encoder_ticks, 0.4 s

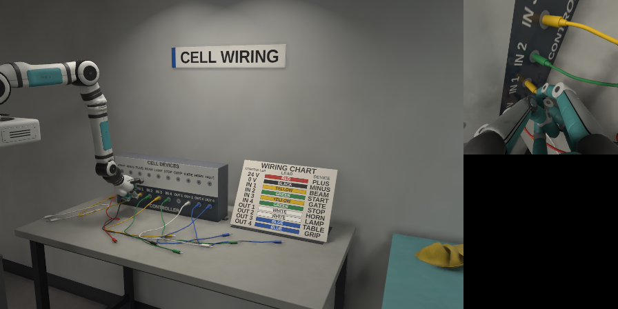R joints 11 76 98 -12 -39 -142, 664 -81 72, 71 0 -71, -57 59 -57, 16, tips 0 28 98, 4 -4 141, -7 -11 122, -5 3 142, -26 -8 109. Torso joints 953. Base. Camera -724 -1243 643, 89 42 -20, 43 -90 1
2172,2911,3164,1908,1604,432,16,0,28,98,4,-4,141,-7,-11,122,-5,3,142,-26,-8,109,953,0,0,2048

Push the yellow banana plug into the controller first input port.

2172,2911,3172,1909,1592,429,17,0,28,100,-7,0,134,-9,-13,118,0,-7,134,-26,-8,108,953,0,0,2048
